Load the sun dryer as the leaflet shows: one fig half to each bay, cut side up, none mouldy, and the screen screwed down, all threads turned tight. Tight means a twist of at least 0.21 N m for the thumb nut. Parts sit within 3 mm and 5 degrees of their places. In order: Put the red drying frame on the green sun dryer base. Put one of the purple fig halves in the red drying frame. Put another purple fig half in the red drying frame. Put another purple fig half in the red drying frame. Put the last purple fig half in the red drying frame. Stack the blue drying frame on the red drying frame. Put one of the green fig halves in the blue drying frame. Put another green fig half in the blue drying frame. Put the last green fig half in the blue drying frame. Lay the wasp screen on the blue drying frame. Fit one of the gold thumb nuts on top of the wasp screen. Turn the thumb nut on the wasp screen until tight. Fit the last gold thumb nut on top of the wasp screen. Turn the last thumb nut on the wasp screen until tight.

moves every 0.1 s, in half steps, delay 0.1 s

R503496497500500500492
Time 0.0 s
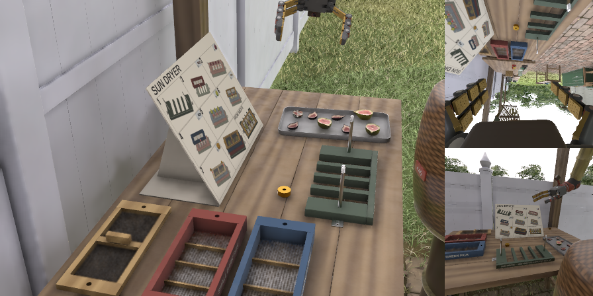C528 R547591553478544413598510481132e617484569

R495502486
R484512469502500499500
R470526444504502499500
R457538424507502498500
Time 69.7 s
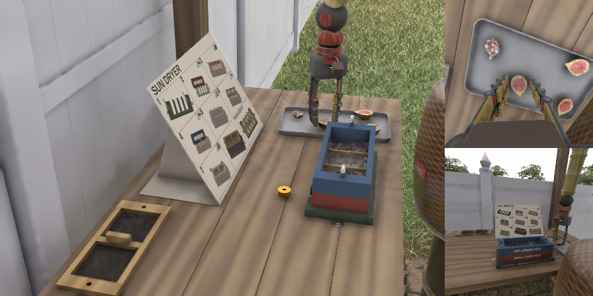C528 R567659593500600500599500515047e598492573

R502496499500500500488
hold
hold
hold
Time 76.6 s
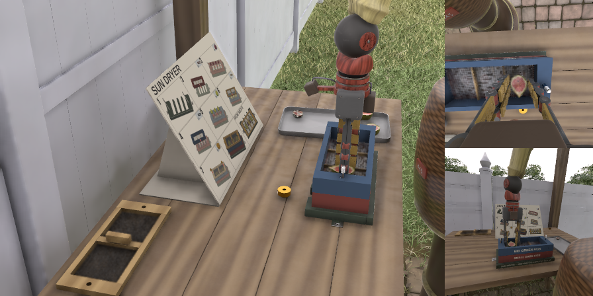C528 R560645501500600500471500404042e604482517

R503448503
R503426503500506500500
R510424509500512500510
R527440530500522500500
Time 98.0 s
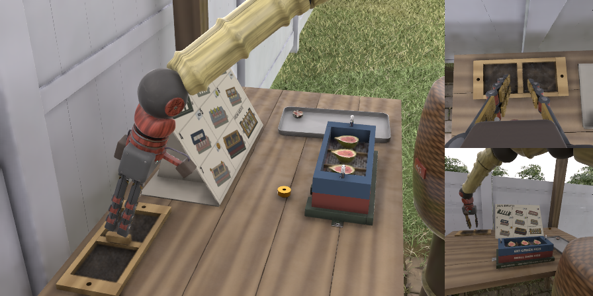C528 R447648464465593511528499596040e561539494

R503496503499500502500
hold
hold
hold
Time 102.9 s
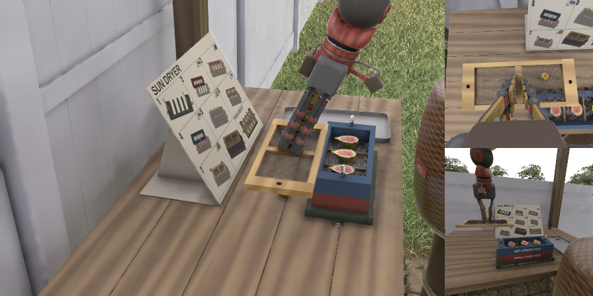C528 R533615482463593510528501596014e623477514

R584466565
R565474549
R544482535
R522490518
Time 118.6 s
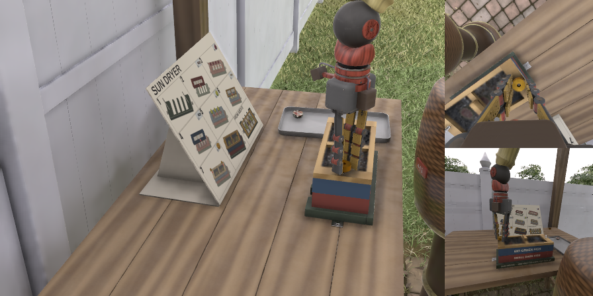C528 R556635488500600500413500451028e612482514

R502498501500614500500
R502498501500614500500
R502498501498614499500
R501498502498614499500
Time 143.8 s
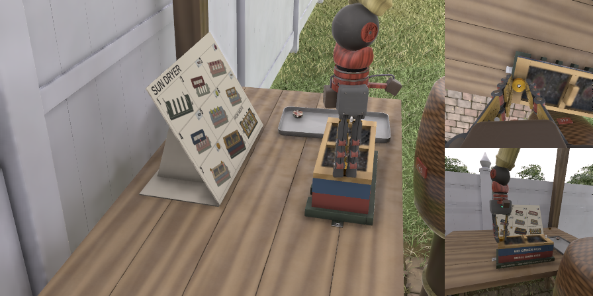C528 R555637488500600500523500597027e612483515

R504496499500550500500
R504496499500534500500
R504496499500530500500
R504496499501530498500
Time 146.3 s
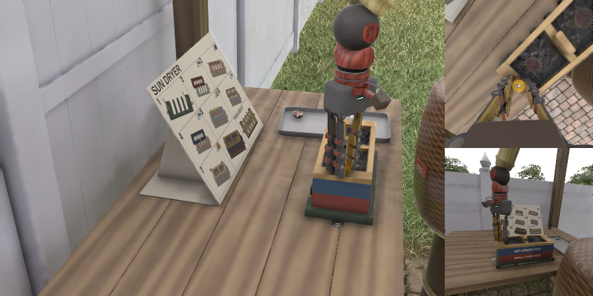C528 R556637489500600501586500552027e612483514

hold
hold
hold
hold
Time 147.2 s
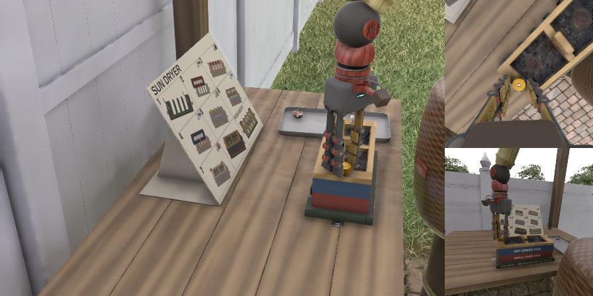C528 R555632488499600500586501551038e616481516

R498428529
R489450563500498500500
R481480599501496498500
R475504620501496498500
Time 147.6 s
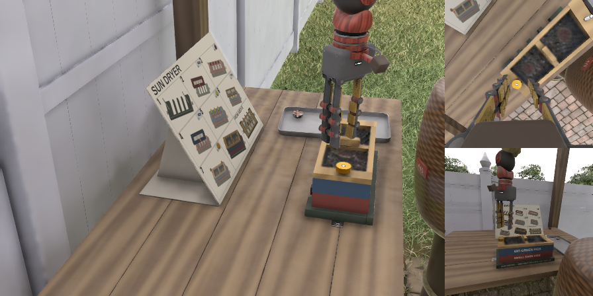C528 R554622500499600500585501553042e622476523

R471512627500496500500
R473514627500494500500
R475514628502494501500
R477514629502494501500
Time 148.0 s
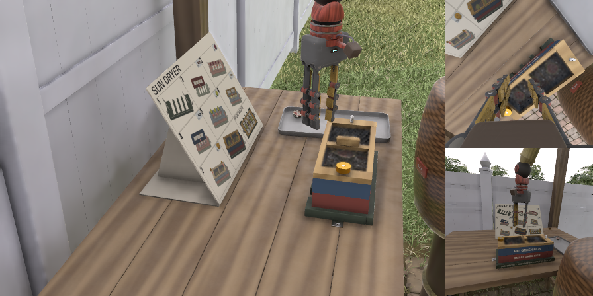C528 R547625526500600499583501556042e617477532

R476516630502494501500
R475514630504494501500
R473516629504494501500
R475516628502494501500
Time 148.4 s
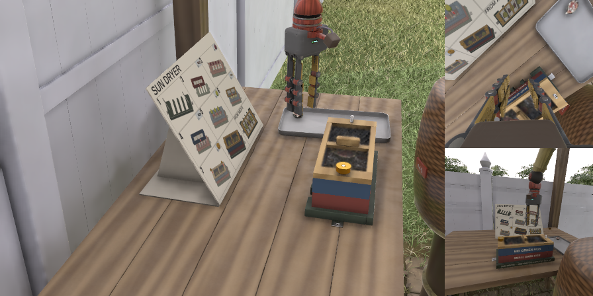C528 R542628552500600499581501559042e611480543

R475516628502494501500
R475514630504494501500
R473514629504494501500
R471516627502494501500
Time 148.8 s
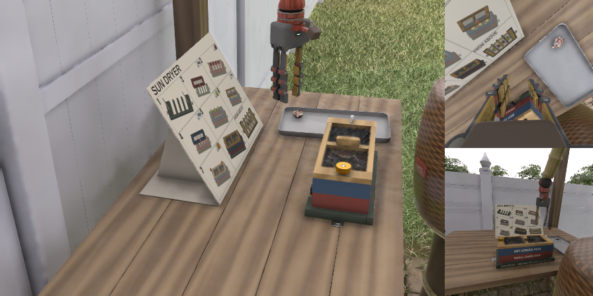C528 R537631579500600499578500562042e604486555

R469518626502494501500
R466522623502494501500
R460524622502494501500
R455526618504494501500
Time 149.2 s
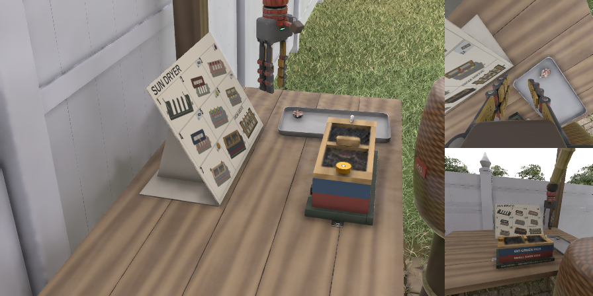C528 R529636604501600498576501565042e596494569

R450528615503494503500
R444532611503494503500
R439534608502494501500
R432540602502496501500
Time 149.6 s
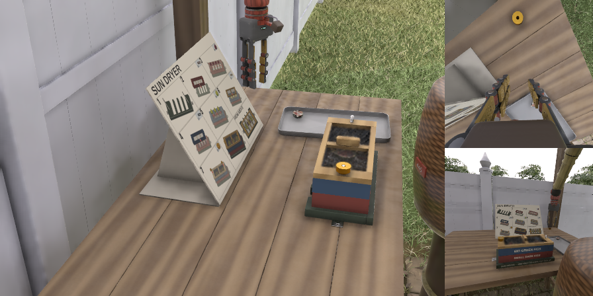C528 R518642628500600499573501568042e587508583

R428544596502496501500
R424546587
R425544575503498503500
R438536553
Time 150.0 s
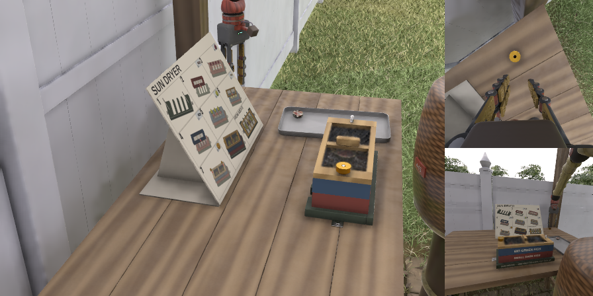C528 R503652647501600499572500570042e577530594

R455524535
R477510516
hold
hold
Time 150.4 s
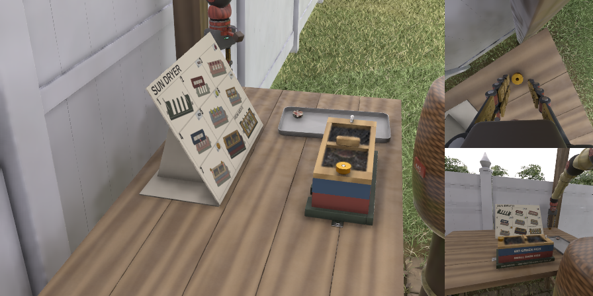C528 R497655652500600499572500570042e573538596

R503498497
hold
hold
R501498496
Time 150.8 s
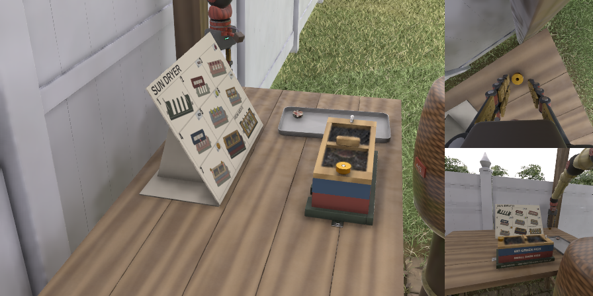C528 R497655652500600500571500570042e573539596

R502496494
R502496494
hold
hold
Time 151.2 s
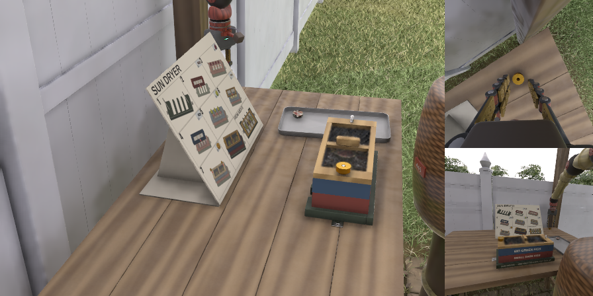C528 R496655651500600500571500570042e573538596

hold
R500504500500512500500
R498510499500522500500
R498518499500526500500
R498516499500522500500
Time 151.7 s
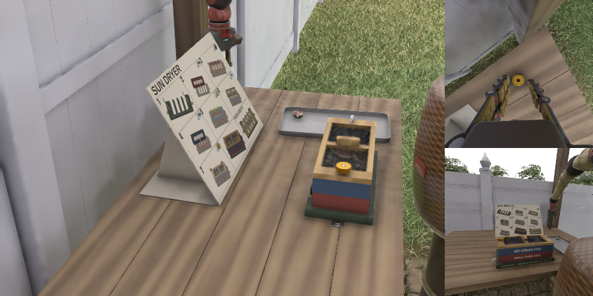C528 R496658652500600500578500562042e572541597

R500518500500514500500
R502520499
R503512497
hold
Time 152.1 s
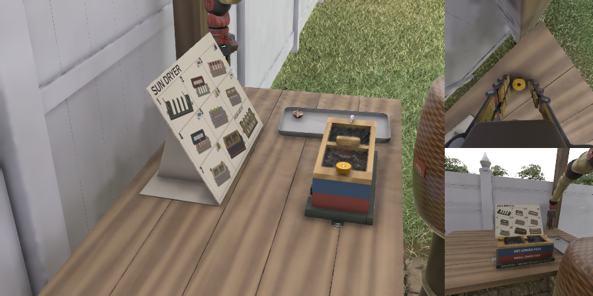C528 R495663652500600499583500556042e571545597

hold
R502496499502500501481
hold
hold
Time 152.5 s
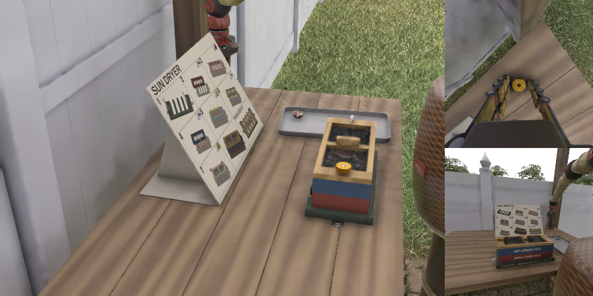C528 R495662652500600500583500556042e571544597

hold
hold
hold
hold
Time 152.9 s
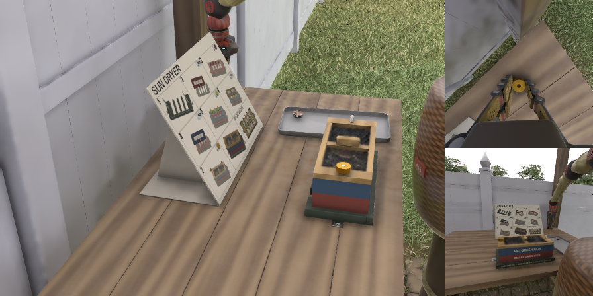C528 R495663652500600500583500556028e571544597

hold
R503496497500500500495
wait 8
R505494497
hold
hold
hold
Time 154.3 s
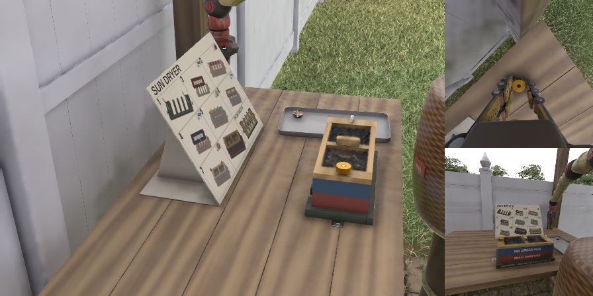C528 R496663652500600500583500556027e572544597

R502470499500498500500
R505446495500492500500
R513432485499480502500
R529444464500468500500
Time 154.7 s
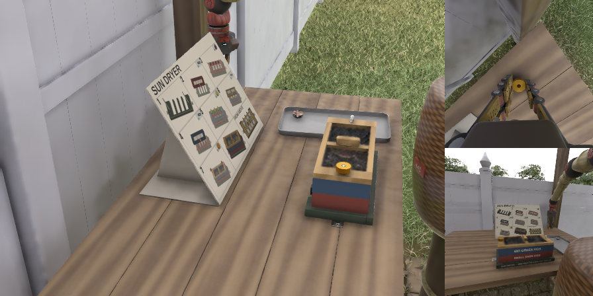C528 R496656651500600500581500559027e573537596

R550456439500450500500
R567466417500432500500
R576472407498420499500
R576472405499416498500
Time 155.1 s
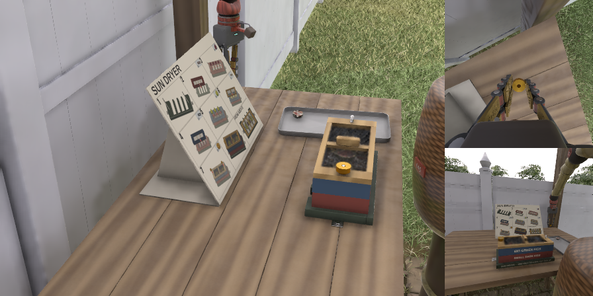C528 R506648638499600501552500586027e581518587

R573474410499414498500
R570474413501412498500
R567476417499410498500
R565476416499410498500
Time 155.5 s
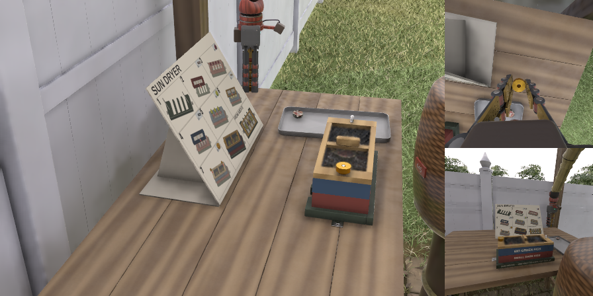C528 R521644620499600501492499600027e590503576

R564476420498412499500
R564476420498412499500
R563476422498412499500
R563478422500412500500
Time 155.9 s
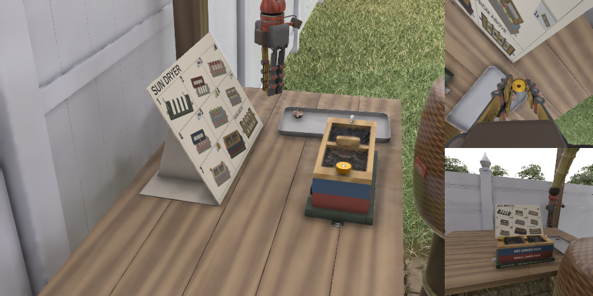C528 R534640603499600500434499575027e599493567

R563478422500410500500
R564478420499410498500
R564476420499412498500
R564476418498412499500
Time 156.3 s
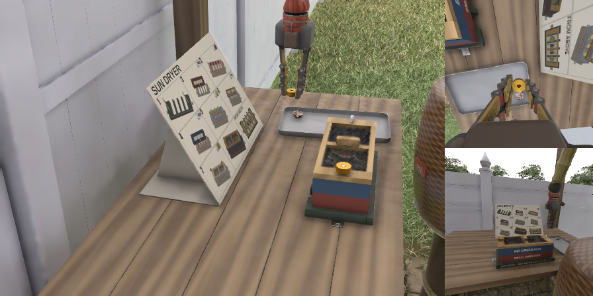C528 R546636587500600500402500521027e609485557

R567474415498412499500
R570474411498412499500
R573474408498412499500
R576474407498414499500
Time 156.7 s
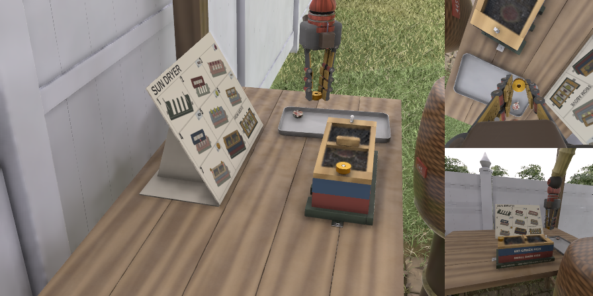C528 R560631569499600500409500459027e622478547

R575474409499422498500
R570476413499434498500
R554480432498452499500
R538484454498468499500
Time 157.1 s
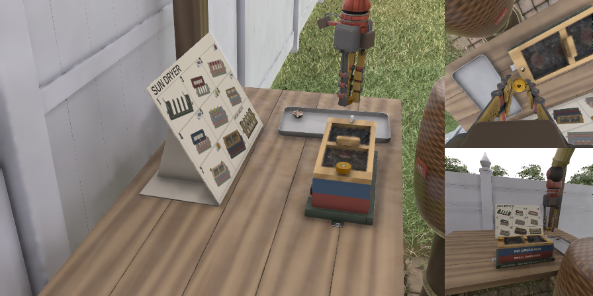C528 R575627550500600501442501419027e637473539

R518490478496484499500
hold
hold
hold
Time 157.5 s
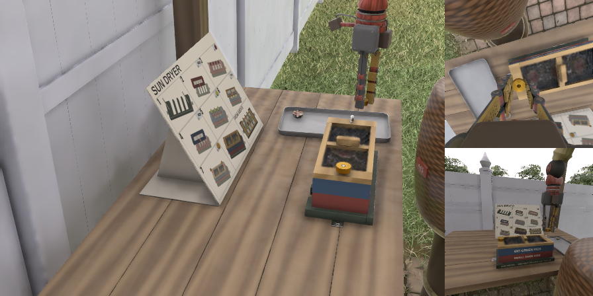C528 R578626546500600500451500413027e639472538

hold
hold
R501498502
R501498504
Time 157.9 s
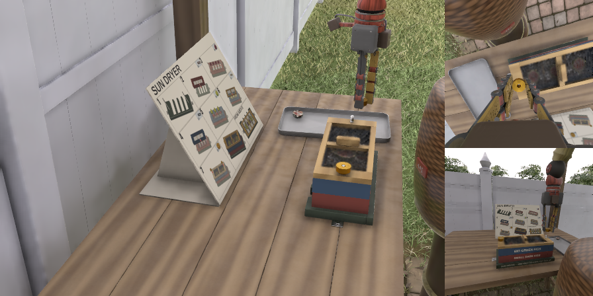C528 R578625546500600500451500413027e639472538

hold
hold
hold
R494510507
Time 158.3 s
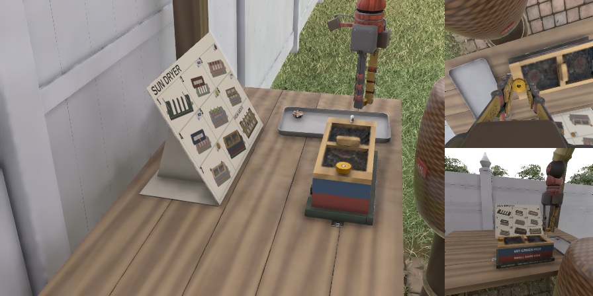C528 R578626546500600500450500413027e639472538

R485524510
R482528512
R487522509
R496512505
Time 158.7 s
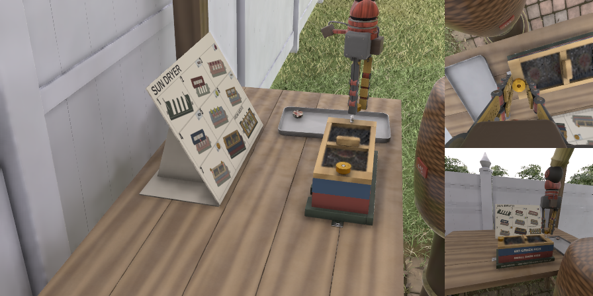C528 R574631548500600499450500413027e632475540

hold
hold
hold
hold
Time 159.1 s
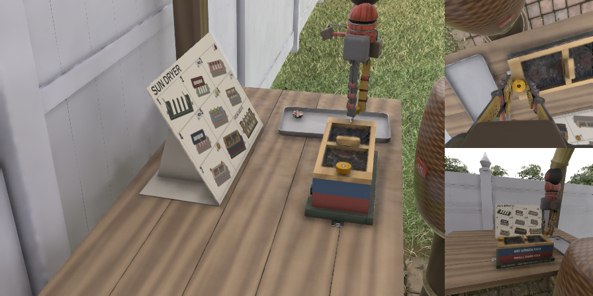C528 R574632548500600500450499413027e631475540

hold
R499498502
R499498502
hold
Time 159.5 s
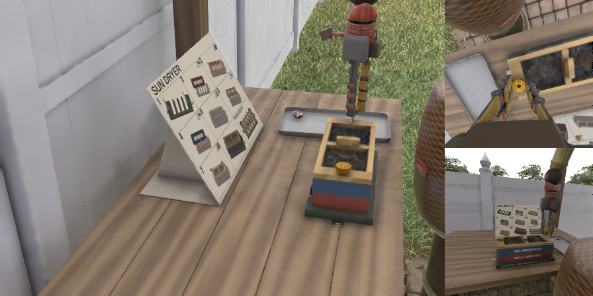C528 R574632548500600500450500413027e631475540

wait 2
R502500501
R502504501
R502508501
R502508501
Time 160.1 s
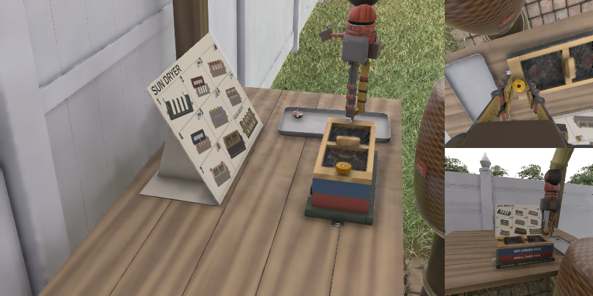C528 R574633548500600500450500413027e629476540

R502508501e481504503
R502498501e496502501
hold
hold
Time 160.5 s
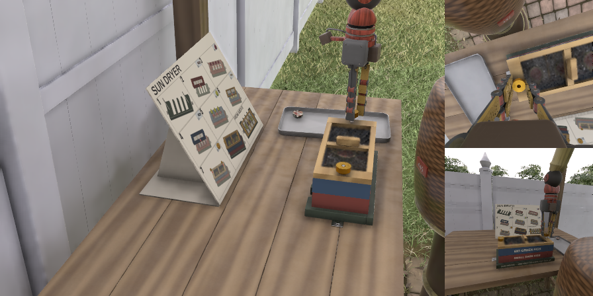C528 R574634548500600500450500413027e629476540

hold
hold
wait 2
R501494502
R499490502
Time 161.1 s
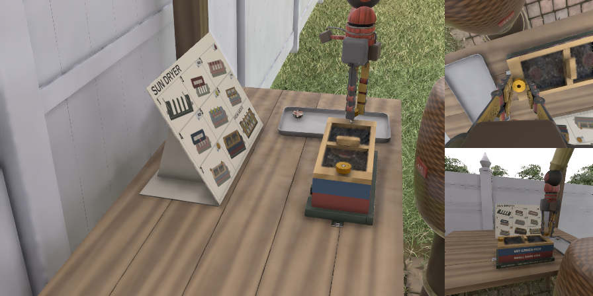C528 R574633548500600500450500413027e629476540

R499494502
R501502502
R501508502
R502510501
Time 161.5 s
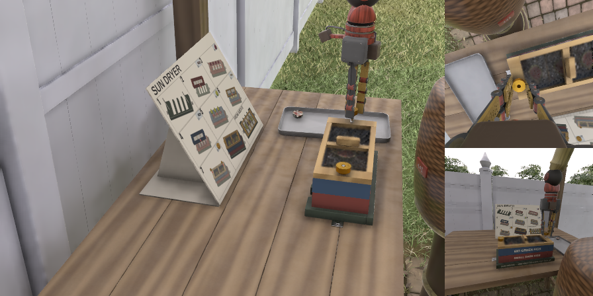C528 R574633549500600499451499413028e629476540

R502514501
R502494501
hold
hold
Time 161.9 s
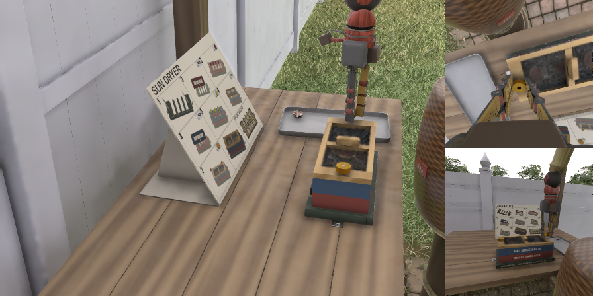C528 R573633549500600500450499413027e629476540

hold
hold
hold
R504494499
R507492498
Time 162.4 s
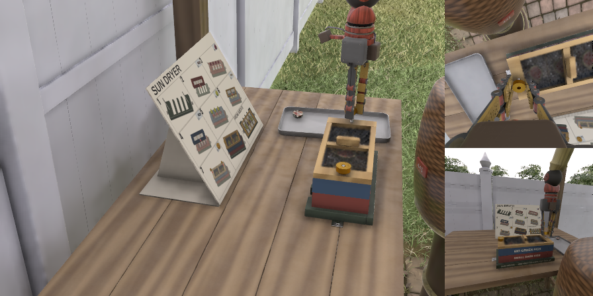C528 R574633549500600499450500413027e629476540

R507494498
R504500499
R502506501
R502510501
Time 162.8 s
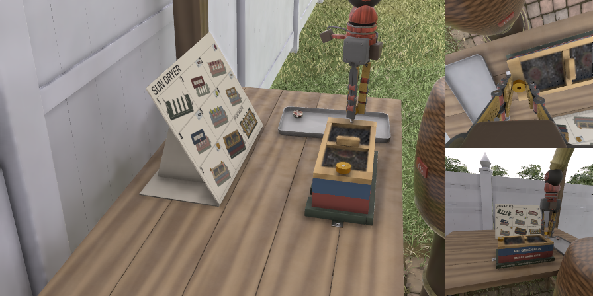C528 R574633548500600500450500413027e629476540

R502510501
R502496501
hold
hold
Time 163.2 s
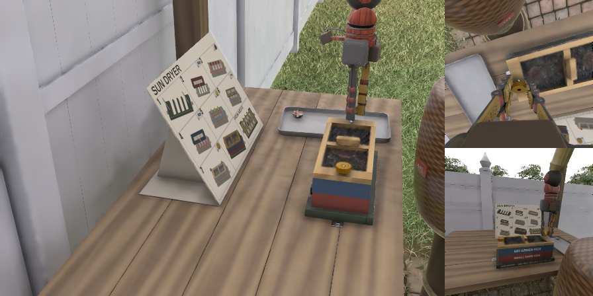C528 R574633548500600500450500413027e629476540

R504498501
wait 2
R504496501
R505492504
hold
